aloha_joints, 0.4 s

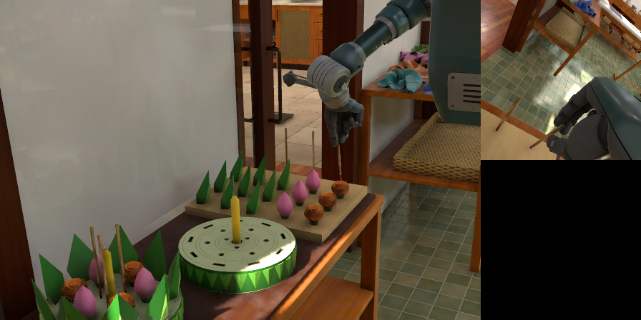R joints 94 63 -126 118 -129 98 -25, 418 -365 156, 6 -11 -99, -2 -99 11, 10, tips 15 30 125, 16 58 125, 4 52 124, -10 40 66, -21 39 59. Torso joints 820. Base. Camera -67 937 601, 47 -81 -34, -87 -49 -4
[1.633, 1.097, -2.198, 2.058, -2.248, 1.712, -0.429, 0.10, 0.015, 0.030, 0.125, 0.016, 0.058, 0.125, 0.004, 0.052, 0.124, -0.010, 0.040, 0.066, -0.021, 0.039, 0.059, 0.820, 0.000, 0.000, 0.000]

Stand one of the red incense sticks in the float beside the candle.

[1.634, 1.098, -2.197, 2.059, -2.247, 1.713, -0.430, 0.06, 0.015, 0.034, 0.124, 0.016, 0.058, 0.125, 0.004, 0.052, 0.123, -0.010, 0.040, 0.066, -0.021, 0.039, 0.059, 0.820, 0.000, 0.000, 0.000]
